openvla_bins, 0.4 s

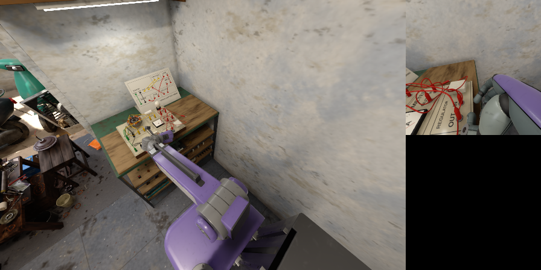R -253 -15 957, -27 -10 96, 93 -28 24, 6, tips 17 30 104, 18 66 105, 7 36 86, -8 31 78, -18 32 70. Base. Head -42 50. Camera 1673, 0 -65 -76

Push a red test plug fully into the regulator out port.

128 126 125 128 128 128 16 128 128 128 128 128 128 128 128 128 128 128 128 128 128 128 128 128 128 128 128
